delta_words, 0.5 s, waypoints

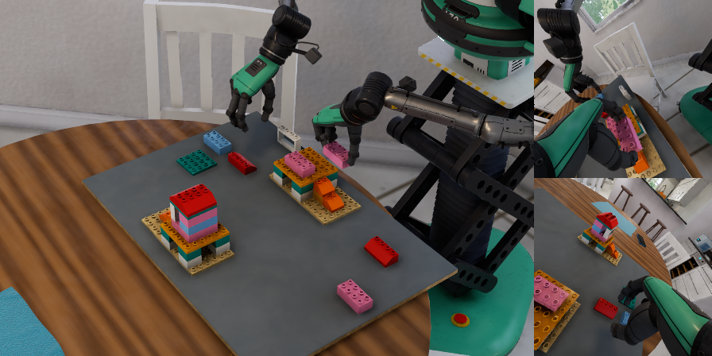R -19 1042 1522, 0 100 -1, -82 0 -57, 41, tips 15 19 124, 24 75 125, 6 74 125, -10 40 66, -21 39 59. L 155 1035 1408, 1 100 0, 56 0 -83, 59, tips 15 -9 124, 24 -84 125, 7 -84 125, -10 -43 56, -22 -41 51. Base. Camera 1162, 1 62 79, 100 -1 0

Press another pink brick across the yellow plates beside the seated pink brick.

R left 41 up 4 away 61 tipleft 1 open 1t500500500i500500500m500500500r500500500l500500500 L left 37 down 28 away 46 tipaway 0 close 15t500491500i500505500m500504500r500500501l500500500 B500500500
